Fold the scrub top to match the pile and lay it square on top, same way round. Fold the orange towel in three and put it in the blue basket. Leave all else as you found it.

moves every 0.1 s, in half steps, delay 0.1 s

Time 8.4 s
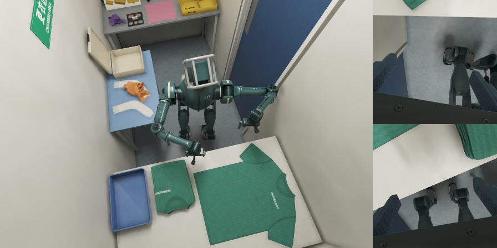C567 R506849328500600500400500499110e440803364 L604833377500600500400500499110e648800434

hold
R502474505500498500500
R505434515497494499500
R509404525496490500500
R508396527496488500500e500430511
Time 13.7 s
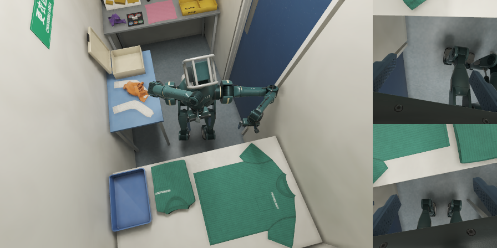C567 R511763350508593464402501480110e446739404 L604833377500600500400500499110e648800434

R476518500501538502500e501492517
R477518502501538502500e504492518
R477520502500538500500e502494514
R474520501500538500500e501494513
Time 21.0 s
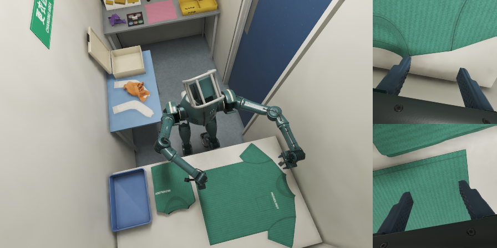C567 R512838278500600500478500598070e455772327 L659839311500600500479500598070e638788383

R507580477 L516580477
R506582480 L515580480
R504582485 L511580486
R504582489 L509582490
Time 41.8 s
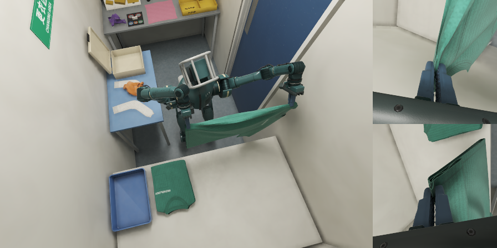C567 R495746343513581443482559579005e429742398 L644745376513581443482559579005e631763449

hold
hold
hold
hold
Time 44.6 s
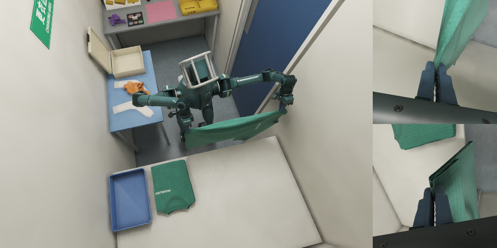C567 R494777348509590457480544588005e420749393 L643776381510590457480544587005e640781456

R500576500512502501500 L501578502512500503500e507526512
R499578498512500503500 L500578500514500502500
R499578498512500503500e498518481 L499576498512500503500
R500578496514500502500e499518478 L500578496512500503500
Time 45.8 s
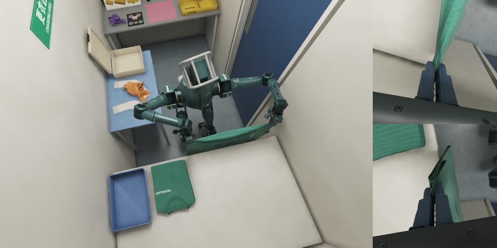C567 R495820345504598480479521595005e421761379 L644819378505598479479521595005e644795458

L500500500
hold
R499498498
hold
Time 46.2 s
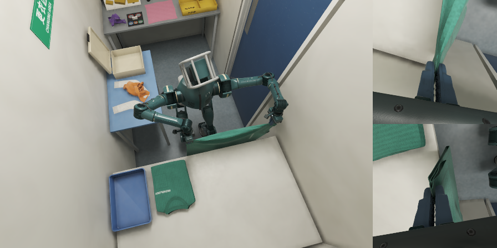C567 R495820345504598479479521595005e420761379 L644819378504598480479521595005e644794458

hold
hold
hold
hold
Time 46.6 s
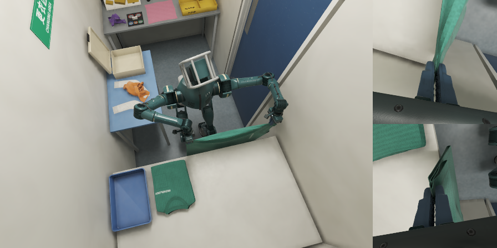C567 R495820345504598479479521595005e420761379 L644819378504598480479521595005e644794458

hold
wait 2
R504524494503500501500 L505524496503500501500
R509550490504500500500 L509550490
R512562482504500500500 L511562484504500500500
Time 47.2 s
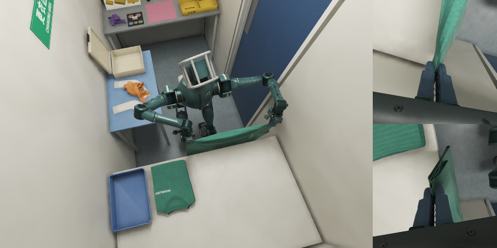C567 R495823344504598480479520596005e421761378 L644822377504598481479520596005e644795458

R511558480503500501500 L509558481504500500500
R512552477503500501500 L510552478
R512548473e522514480 L512550473503500501500
R512544468502500499500e522514480 L512546468
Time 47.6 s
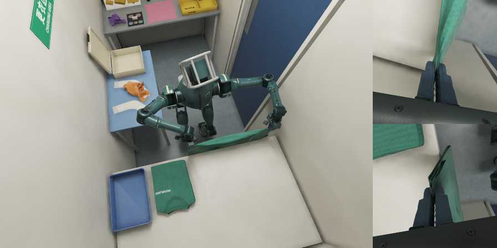C567 R498835340504598483479518596005e425766373 L646834373504598483479518596005e644796456

R512542464e522516480 L512542464
R513540459 L513538459
R513538455 L515536454
R515532450 L515534450
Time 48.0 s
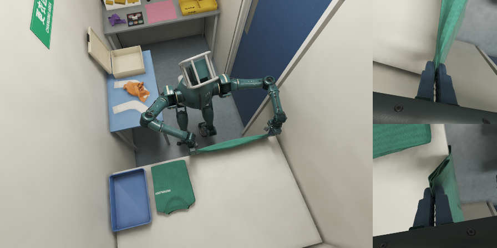C567 R500844332504599483479517596005e430769368 L649843365504599484479517596005e644794450

R514530448 L513530450
R509518465 L510518467
hold
L500498500
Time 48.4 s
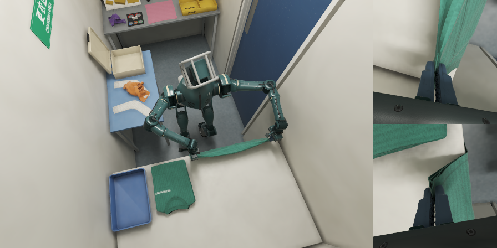C567 R503849323504599483479517596005e435774364 L652848357504599484479517596005e642793441

hold
hold
B503500500
L500498500 B511499500
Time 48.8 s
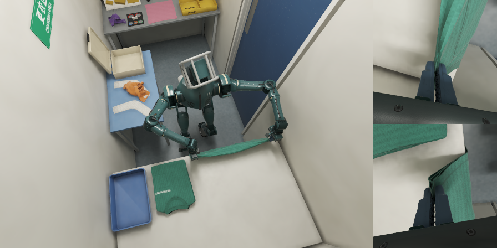C567 R502849324504598483479518596005e435774364 L651848357504599483479517596005e642793441

B523499500
B535498500
B546497500
B555497500
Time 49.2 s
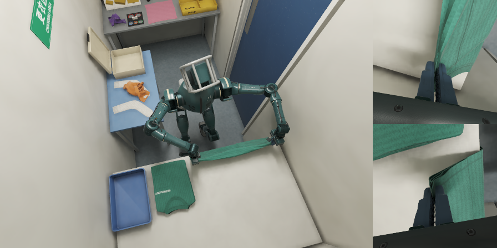C567 R504849313504598483479518596005e436774356 L653848346504598483479517596005e643793432

B562497500
B566496500
B568496500
B566496500
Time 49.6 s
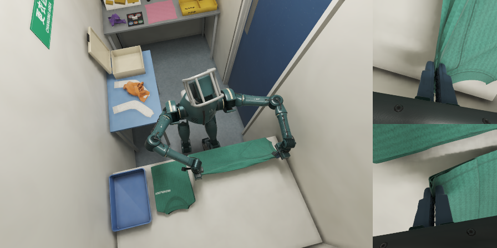C567 R508849288504598483479517596005e440774331 L657848321504599483479517596005e647793408

B562497500
B555497500
B547497500
B536498500
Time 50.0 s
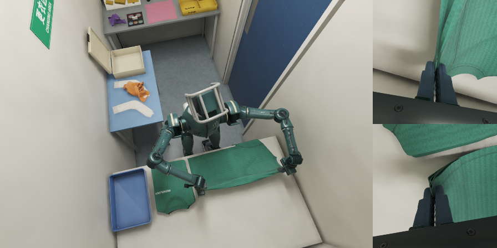C567 R512849263504598483479517596005e444774305 L661848295504599483479517596005e651793382

B524499500
B511499500
hold
hold
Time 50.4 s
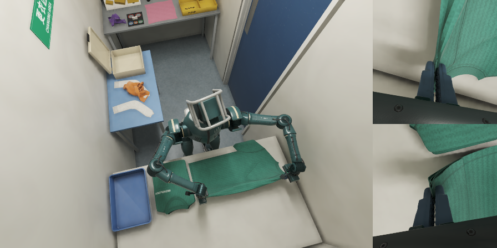C567 R514849254504599483479517596005e446774294 L663848287504599484479517596005e653793371

hold
hold
hold
hold
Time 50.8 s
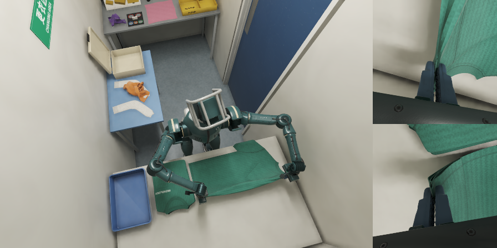C567 R513849254504598483479517596005e446774294 L662848287504599483479517596005e653793371

hold
hold
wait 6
R503516488503500501500 L503516488
R508532473504500500500 L508532473503500501500
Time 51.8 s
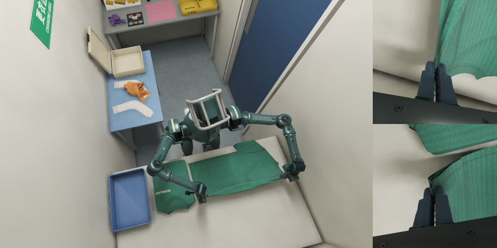C567 R513849254504598483479517596005e446774294 L662848287504599483479517596005e653793371

R510542463505500502500 L509542465
R510540463504500500500 L509540465
R510536467504500500500 L510538467502500499500
R511536465504500500500 L511536465
